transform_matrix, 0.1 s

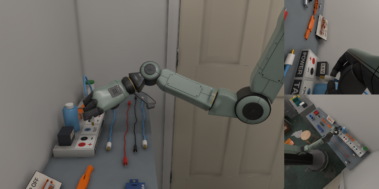R 652 277 100, 74 18 -65, -6 98 21, 2, tips 22 40 129, 25 67 130, 8 54 76, -14 52 67. Base. Camera 106 768 467, 51 -77 -37, -84 -55 0
matrix: -0.675 -0.060 0.736 0.652 0.113 0.977 0.183 0.277 -0.730 0.207 -0.652 0.100; gripper: 0.002; thumb: 0.022 0.040 0.129; index: 0.025 0.067 0.130; middle: 0.008 0.054 0.076; ring: -0.014 0.052 0.067
base: 0.000 0.000 0.000

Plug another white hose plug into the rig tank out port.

matrix: -0.565 -0.070 0.822 0.670 0.074 0.988 0.136 0.268 -0.822 0.138 -0.553 0.094; gripper: 0.000; thumb: 0.025 0.063 0.116; index: 0.029 0.048 0.117
